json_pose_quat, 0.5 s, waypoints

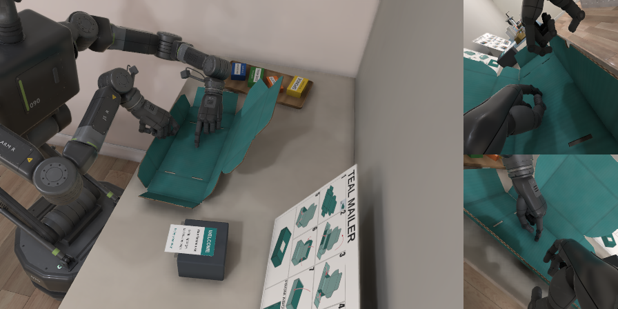R 410 115 860, -5 2 -100, 94 35 -4, 30, tips 16 16 107, 16 78 108, 6 44 74, -10 40 66, -22 39 60. L 502 238 804, 4 -13 -99, -30 94 -13, 0, tips 32 -78 95, 28 -106 123, 5 -40 64, -10 -38 59, -22 -37 54. Base. Camera 978 -587 1674, -29 64 -71, 89 45 4
{"right": {"position": [0.410, 0.115, 0.860], "rotation": [0.024, -0.569, -0.822, 0.007], "gripper": 0.030, "thumb": [0.016, 0.016, 0.107], "index": [0.016, 0.078, 0.108], "middle": [0.006, 0.044, 0.074], "ring": [-0.010, 0.040, 0.066], "little": [-0.022, 0.039, 0.060]}, "left": {"position": [0.502, 0.238, 0.804], "rotation": [0.009, -0.155, 0.986, -0.067], "gripper": 0.000, "thumb": [0.032, -0.078, 0.095], "index": [0.028, -0.106, 0.123], "middle": [0.005, -0.040, 0.064], "ring": [-0.010, -0.038, 0.059], "little": [-0.022, -0.037, 0.054]}, "base": [0.000, 0.000, 0.000]}

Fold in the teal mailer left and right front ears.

{"right": {"position": [0.421, 0.085, 0.903], "rotation": [-0.018, -0.460, -0.888, -0.026], "gripper": 0.029, "ring": [-0.010, 0.039, 0.066], "little": [-0.021, 0.039, 0.060]}, "left": {"position": [0.488, 0.255, 0.888], "rotation": [0.006, -0.157, 0.986, -0.052], "index": [0.028, -0.109, 0.122]}, "base": [0.001, 0.000, 0.000]}
